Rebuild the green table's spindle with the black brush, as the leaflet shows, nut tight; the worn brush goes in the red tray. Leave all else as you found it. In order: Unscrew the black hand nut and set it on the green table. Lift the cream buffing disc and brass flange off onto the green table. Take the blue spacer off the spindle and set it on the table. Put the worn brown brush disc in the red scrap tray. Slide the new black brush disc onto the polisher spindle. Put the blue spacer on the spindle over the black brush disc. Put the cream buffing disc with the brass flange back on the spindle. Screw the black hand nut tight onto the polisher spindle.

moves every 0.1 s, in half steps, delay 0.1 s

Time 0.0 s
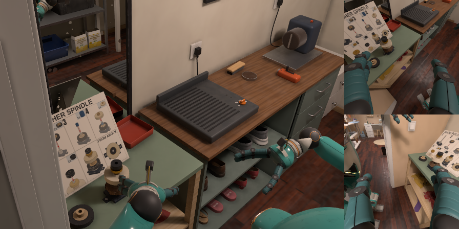C537 R576711462416531456452491587126t500425646i512574647m488574647e688716453 L495689422500561580599508494126t500575645i512426647m488426647e470657305

hold
L500492500e504488498
L500480500502500502500e512470494
L504464500506500504500e514468492
L508444500510500506500e506492494
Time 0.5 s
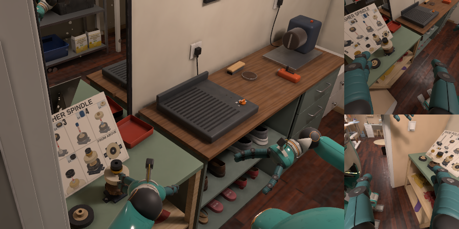C537 R576711462416531456452491587126t500425646i512574647m488574647e688716453 L495686422500560580599509494126t500575645i512426647m488426647e472654304

L510422498512500508500e498510496
L514410494514502508500e494520504
L518404487516502508500e490526506
L521404481516502508500e494514506
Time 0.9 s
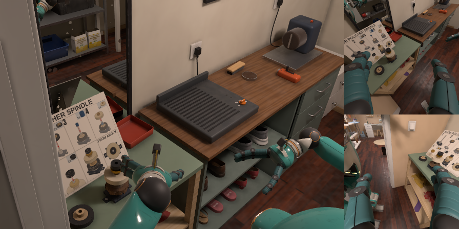C537 R576711462416531456452491587126t500425646i512574647m488574647e688716453 L498669421497551586599515494126t500575645i512426647m488426647e472654303

L523406475514504510500
L527410469514506510500
L531412461516506510500
L535416453516506510500
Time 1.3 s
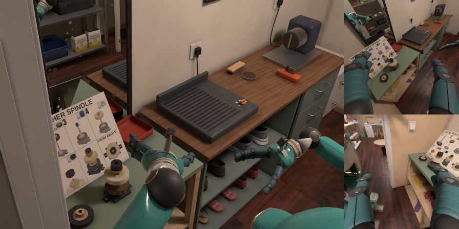C537 R576711462416531456452491587126t500425646i512574647m488574647e688716453 L503648415496541591597522494126t500575645i512426647m488426647e471657304

L536420445516506510500
L538428441514506510500
L540436435514508510500e502506494
L542444429516510512500e504510492
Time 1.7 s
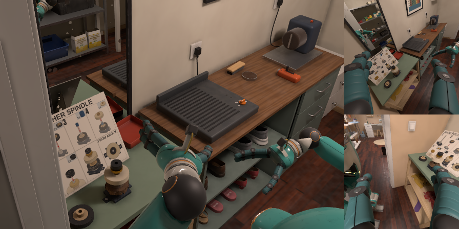C537 R576711461416531456452491587126t500425646i512574647m488574647e688716453 L512631403498530596595531493126t500575645i512426647m488426647e470658304

L542450423516508512500e500512494
L544456417514510514500e500510494
L542468415514510516500
L542478413514510516500
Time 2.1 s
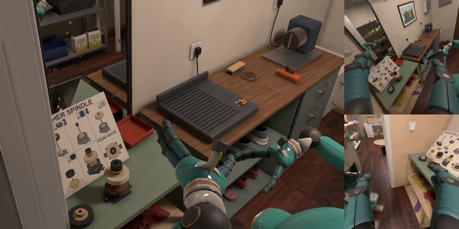C537 R576711462415531456452491587126t500425646i512574647m488574647e688716453 L521620385502518598591541490126t500575645i512426647m488426647e471660303

L539486409514510516500e490512514
L537494407515510518500e485504528
L534502413513508518500e485496530
L528508425511506518500e489490526
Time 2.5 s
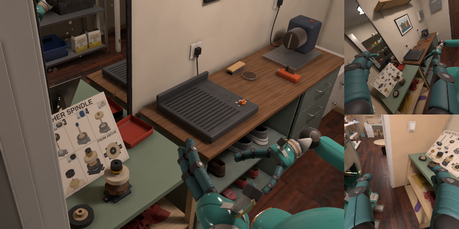C537 R576711461415531456452491587126t500425646i512574647m488574647e688716453 L529617365507507600584553490126t500575645i512426647m488426647e469663305

L520510445508506514500e495492518
L513504462506504508500
L507502480502502504500
hold
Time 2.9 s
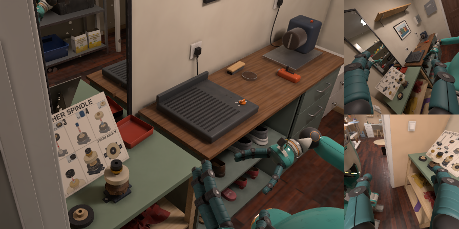C537 R576711462415531456452491587126t500425646i512574647m488574647e688716453 L533618354510501599579561491126t500575645i512426647m488426647e467661309

L500500500
hold
hold
B502499504
B509496513
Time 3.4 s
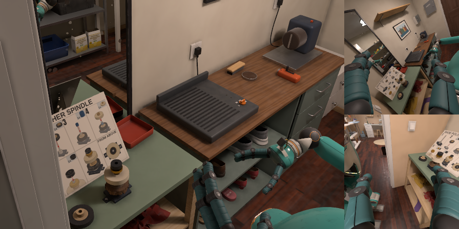C537 R576711462416531456452491587126t500425646i512574647m488574647e688716453 L533618354510502599579561491126t500575645i512426647m488426647e467661309

L500500502 B517492525
B526489537
B534486548
B541483559
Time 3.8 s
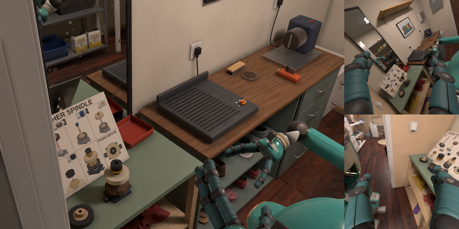C537 R568711469420531449444491583126t500425646i512574647m488574647e682716467 L534619357502502600579561498126t500575645i512426647m488426647e472661308

B545481566
B549480571
B552480574
B553480576
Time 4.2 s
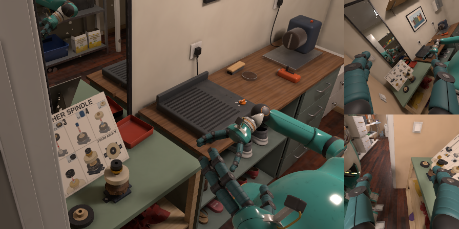C537 R546711483432531434428491569126t500425646i512574647m488574647e659716503 L536618367481501598578561514126t500575645i512426647m488426647e484661306

B552480575
B549481571
B545482565
B540483558
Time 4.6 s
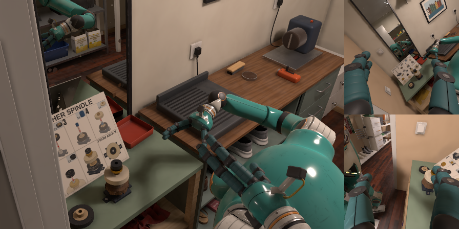C537 R519711493448531420415491552126t500425646i512574647m488574647e624716538 L535618379460502591573561531126t500575645i512426647m488426647e498661307

B533486549
B526489539
B518492527
B509496514
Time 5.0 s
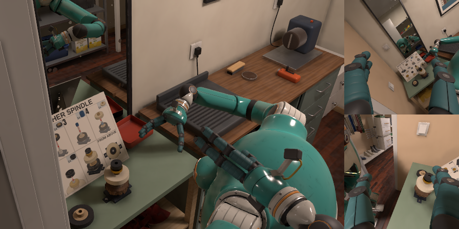C537 R501711496460531414408491539126t500425646i512574647m488574647e596716557 L533618385447502585568561541126t500575645i512426647m488426647e508661309

hold
hold
hold
hold
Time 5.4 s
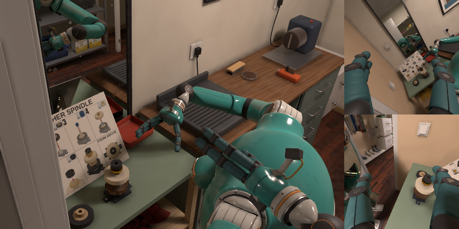C537 R500711496461531413408491538126t500425646i512574647m488574647e592716559 L533619385446501584567561542126t500575645i512426647m488426647e510661309

hold
hold
hold
R492498496500502488500t500504500i500496500m500496500
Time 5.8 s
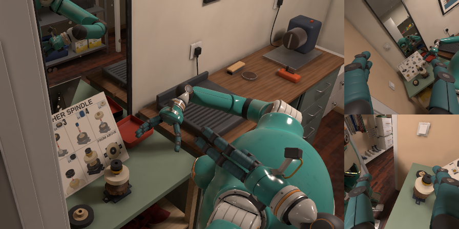C537 R499711496461531413408491538126t500425646i512574647m488574647e592716559 L533618385446502584567561542126t500575645i512426647m488426647e510661309

R480498493501504474500t500512500i500488500m500488500
R466498489507504464500
R454498483513504456500t500510499i500490499m500490499
R443498478521504451500t500507499i500490499m500490499
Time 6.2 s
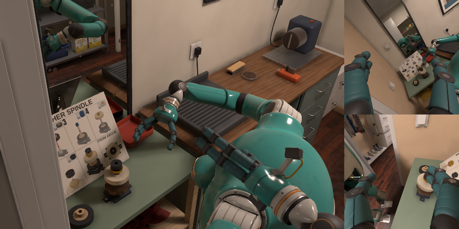C537 R494711494467541415409509540109t500436646i512562647m488562647e585711561 L533618385446502584567561542126t500575645i512426647m488426647e510661309

R439500476529506451500t500506500i500489500m500489500
R439506476535512453500t500506500i500488500m500488500
R443512478539516455500t500506500i500487500m500487500
R449516481541520457500t500507500i500495500m500495500
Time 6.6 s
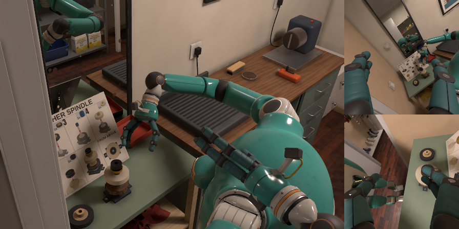C537 R481713490482568429420531551089t500444646i512550647m488550647e561696560 L533618385446502584567561542126t500575645i512426647m488426647e510661309

R452518483543526461500t500508500i500495500m500495500
R458520487545532467500t500509500i500497500m500497500
R462520489545536471500t500500501
R466518493547540475500t500512500i500487499m500487499
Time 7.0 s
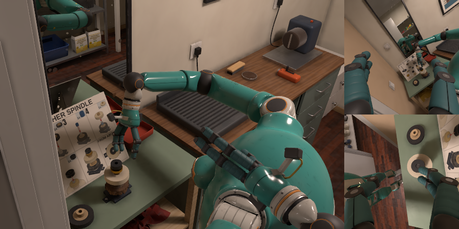C537 R472717488493590458443531576073t500453646i512543646m488543646e541681549 L533619385446502584567561542126t500575645i512426647m488426647e510661309

R470516495545542479500t500503500i500499500m500499500
R474512495542548485500
R480508497534556489500t500499499
R486504496524564493500
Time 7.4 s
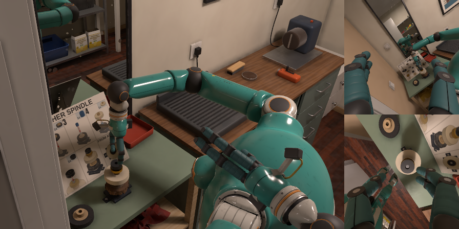C537 R465721487499599490477510597067t500457646i512540646m488540646e529672536 L533619385446502584567561542126t500575645i512426647m488426647e510661309

R492504498516564496500
R496502498508540498500
R498500500502514500500
hold
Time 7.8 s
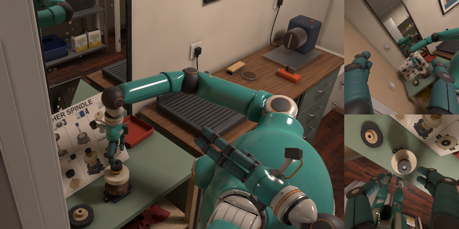C537 R464721487500600500513500599067t500457645i512541646m488541646e525669529 L533619385446502584567561542126t500575645i512426647m488426647e510661309

hold
R500508502t500504500i500496500m500496500
R500518506t500505500i500495500m500495500
R500532508t500505500i500495500m500495500
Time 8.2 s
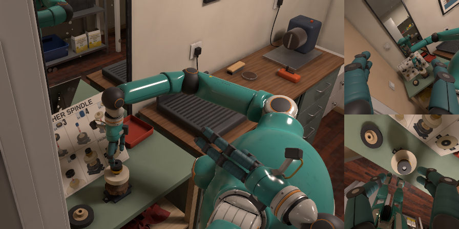C537 R464722488500600500513500599065t500459645i512540646m488540646e525669530 L533618385446502584567561542126t500575645i512426647m488426647e510661309

R500540506t500505500i500495500m500495500
R500540502t500505500i500495500m500495500e502514504
R500536502t500505500i500495500m500495500
R500524500t500504500i500495500m500495500
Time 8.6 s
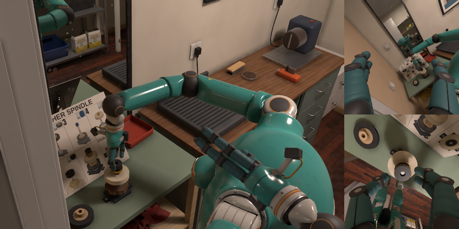C537 R464730489500600500513500599053t500465645i512534647m488534647e525673531 L533619385446502584567561542126t500575645i512426647m488426647e510661309

R500514500t500504500i500495500m500495500
Rt500504500i500495500m500495500
Rt500504500i500495500m500495500
Rt500504500i500495500m500495500
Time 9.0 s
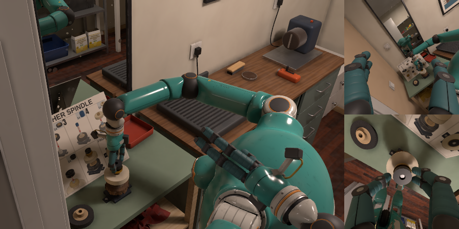C537 R464733489500600500513500599043t500469645i512529647m488529647e525675531 L533618385446502584567561542126t500575645i512426647m488426647e509661309

Rt500504500i500495500m500495500
Rt500504500i500495500m500495500
Rt500504500i500495500m500499500
Rt500504501i500500499m500501500
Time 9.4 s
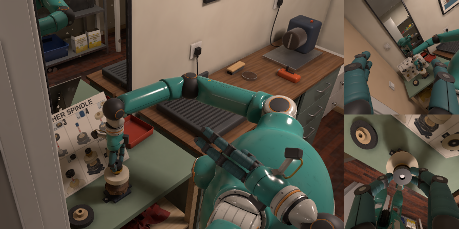C537 R464733489500600500513500599033t500474645i512524647m488525647e525675531 L533618385446502584567561542126t500575645i512426647m488426647e509661309

Rt500505499i500495499m500495499
Rt500517494i500486495m500484495
Rt500521491i500481494m500480493
hold
Rt500522491i500481494m500480493
hold
Rt500523490i500480493m500479493
hold
Rt500524490m500478493
Rt500525489i500479492
R502498498m500477492
Rt500526488i500478492
Rt500527488i500477492m500475491
Rt500529486i500475491m500474490
hold
R502498498500498500500
R502498498500492500500
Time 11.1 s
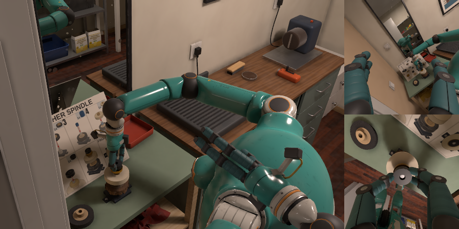C537 R464733489500600500513500599029t500477645i512522646m488523646e525675531 L533618385446502584567561542126t500575645i512426647m488426647e509661309

R502498498500480500500
R502498498500468500500
R502498498498452500500
R502498498498436500500
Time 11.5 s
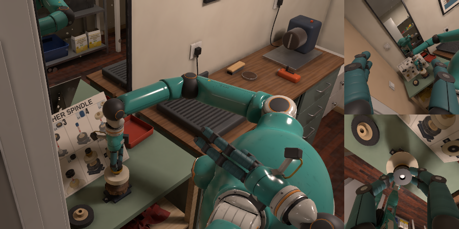C537 R464733489500600501499499600029t500477645i512522646m488523646e525675531 L533618385446502584567561542126t500575645i512426647m488426647e509661309

R502498498500418500500
R502498498500402502500e502494502
R502498498500392502500
R502498498500390500500
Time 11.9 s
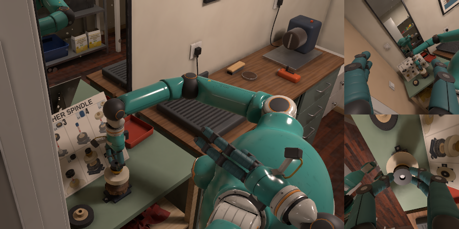C537 R464733489500600500443500582029t500477645i512522646m488523646e526675531 L533618385446502584567561542126t500575645i512426647m488426647e510661309

R502498498500390500500
R500498498500390500500
R500498498500390500500e500494500
R500498498500390500500
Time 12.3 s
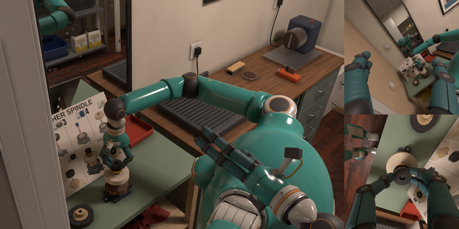C537 R464733489499600500401499514028t500477645i512522646m488523646e526675531 L533618385446502584567561542126t500575645i512426647m488426647e510661309

R500498498500390500500
R500498498500390500500
R500498498500390500500e500494500
R500498498500390500500
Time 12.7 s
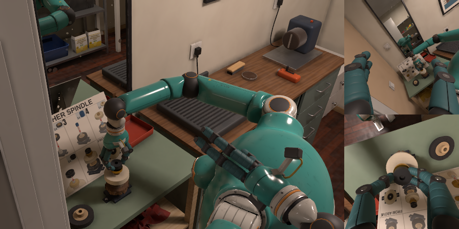C537 R464733489500600500423500436028t500477645i512521646m488523646e526674531 L533618385446502584567561542126t500575645i512426647m488426647e510661309

R500498496500390500500
R500498496500390502500
R500498496500390502500
R500498498500390500500e498494498
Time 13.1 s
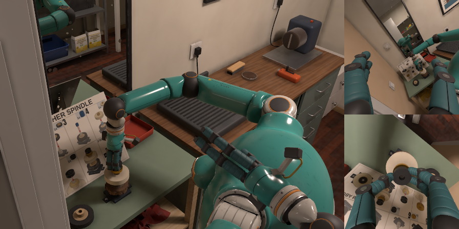C537 R464733490500600500495500400028t500476645i512521646m488522646e526674532 L533618385446502584567561542126t500575645i512426647m488426647e510661309

R500498496500388500500
R500498496500390502500
R500498496500390502500
R500498496502390500500e498494498
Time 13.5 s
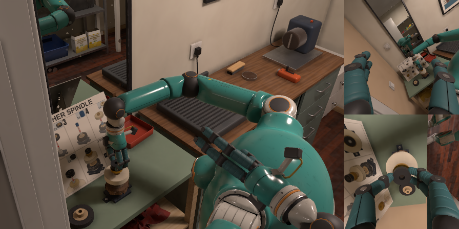C537 R464733490500600500571500429029t500476645i512521646m488522646e526674532 L533618385446502584567561542126t500575645i512426647m488426647e510661309

R500498496502390500500
R500498496500390500500
R500498496500400500500
R502498496500418502500
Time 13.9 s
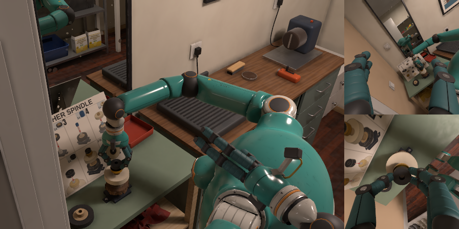C537 R464733490500600500600500504029t500476645i512521646m488522646e525674531 L533619385446502584567561542126t500575645i512426647m488426647e509661309

R502498496500446502500e502494500
R502498496498476500500
hold
hold
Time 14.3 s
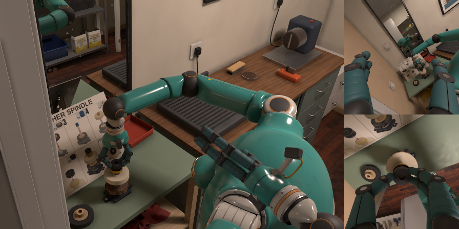C537 R464733489500600500589500545029t500476645i512521646m488522646e526673531 L533618385446502584567561542126t500575645i512426647m488426647e510661309

R502498496500500500500
R500500500
hold
hold
hold
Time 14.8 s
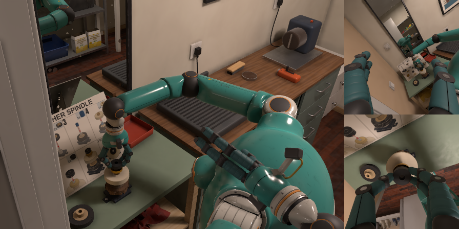C537 R464733490500600500589500545029t500476645i512521646m488522646e525673531 L533618385446502584567561542126t500575645i512426647m488426647e510661309

R500500500500500500500
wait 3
R502500498500504500500t500522491i500483494m500482494
R502498496500510500500t500507498i500495499m500495499
R502498496500524500500t500499500i500501500m500501500
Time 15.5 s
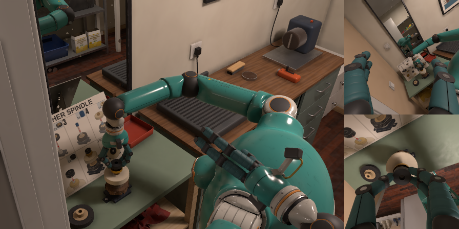C537 R464733490500600500590500543029t500476645i512521646m488522646e525673531 L533619385446502584567561542126t500575645i512426647m488426647e510661309

R502498496498544502500t500498500i500502500m500502500
R502500496498572502500t500497500i500503500m500503500
R500500498500596500500t500496500i500504500m500505500
R500500500500608498500t500493500i500508500m500506500e498496498
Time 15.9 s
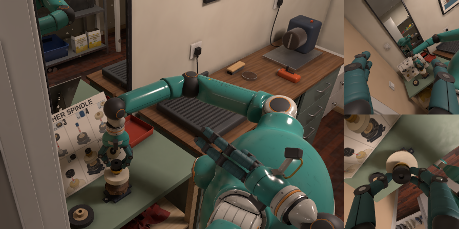C537 R464733489499600500600501503036t500472645i512525647m488525647e526674531 L533618385446502584567561542126t500575645i512426647m488426647e510661309

R498500500500610498500t500495500
R498500502500610500500t500498501i500504500
R500500500500610500500
R502500500500610500500t500501500e502498502
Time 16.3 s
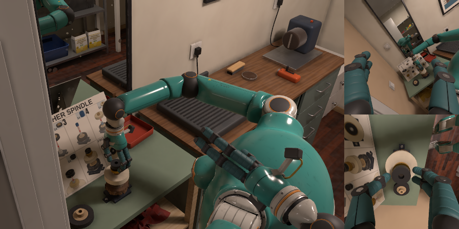C537 R464733489500600500569500428047t500467646i512531647m488530647e525674531 L533619385446502584567561542126t500575645i512426647m488426647e510661309

R500500500498610500500
R500498500498610500500
R500500502500610498500
R500500500500608498500e500496498
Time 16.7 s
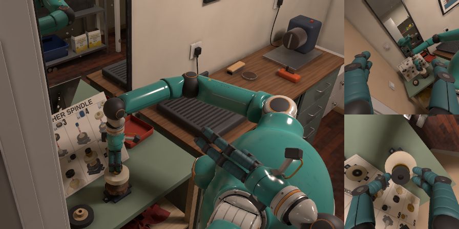C537 R464733489500600500494500400046t500468645i512531647m488531647e526674531 L533619385446502584567561542126t500575645i512426647m488426647e510661309

R500500500500608500500
R500498500500610500500
R500500500500610500500
R500500500500608500500e500500500
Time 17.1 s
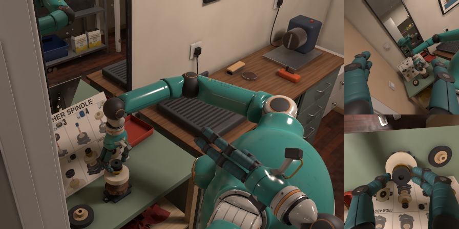C537 R464733489500600500422500437046t500468645i512531647m488531647e526674531 L533619385446502584567561542126t500575645i512426647m488426647e510661309

R500500500498610500500
R500500500498610500500
R500500500500608500500e500498500
R500500500500608498500
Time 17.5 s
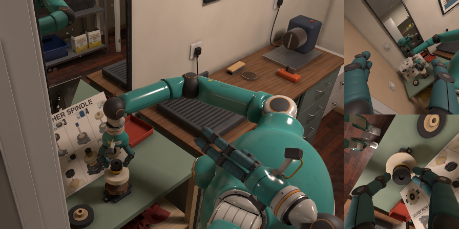C537 R464733489500600500401500514046t500468645i512531647m488531647e526675531 L533619385446502584567561542126t500575645i512426647m488426647e510661309

R500500500498610500500
R500500498500610500500
R500500500500610500500e500498500
R500500500500608500500
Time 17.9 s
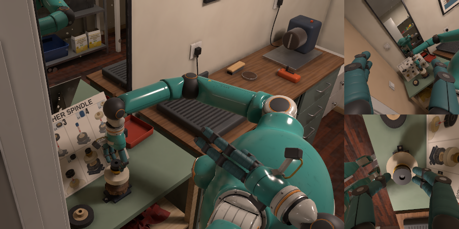C537 R464733489500600500444500583046t500468645i512531647m488531647e526675531 L533619385446502584567561542126t500575645i512426647m488426647e510661309

R500500500500608498500
R500502500498610498500
R500502500500608500500e500498502
R500500500500590500500
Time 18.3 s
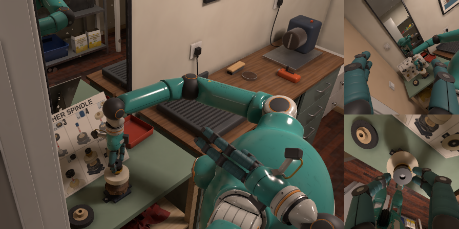C537 R464733489500600500522500597046t500468645i512531647m488531647e525676531 L533619385446502584567561542126t500575645i512426647m488426647e510661309

R500498500500570500500
R500500500500540500500
R500500500
hold
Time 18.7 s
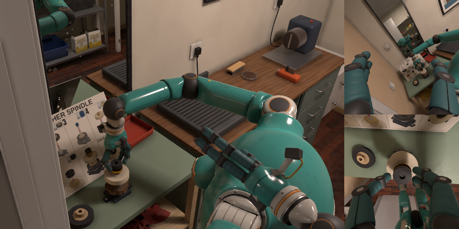C537 R464733489500600500561500579046t500468645i512531647m488531647e525675531 L533618385446502584567561542126t500575645i512426647m488426647e510661309

hold
R500500500500496500500t500508500i500491500m500491500
R500500500500490500500t500512500i500487500m500488500
R500500500500476500500t500511500m500489500
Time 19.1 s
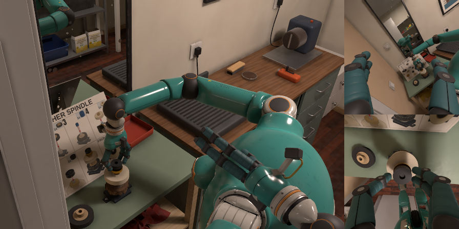C537 R464733489500600500559500581039t500472645i512528647m488527647e525675531 L533618385446502584567561542126t500575645i512426647m488426647e510661309

R500500500500462500500t500502499i500498499m500498499
R500500500500442500500t500506497i500495497m500495497
R500500500500424500500t500511495i500491496m500491496
R500500500500410502500e500492500
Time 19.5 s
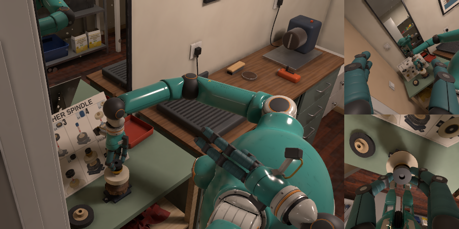C537 R464733489500600500527500596032t500475645i512524647m488524647e525675531 L533619385446502584567561542126t500575645i512426647m488426647e510661309

R500498498500400502500t500512496i500490497m500489497
R500498500500398500500
R498498500500396500500
R498498498500396500500
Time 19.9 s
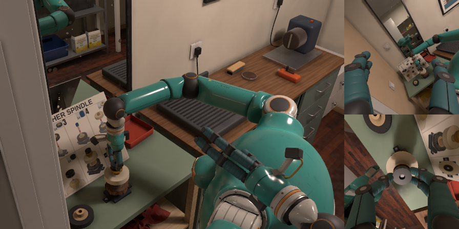C537 R464733489500600500455500590031t500476645i512523646m488524646e526675531 L533618385446502584567561542126t500575645i512426647m488426647e510661309

R498498498500396502500e500494500
R498498498500396502500
R498498498500396500500
R498498498500396500500
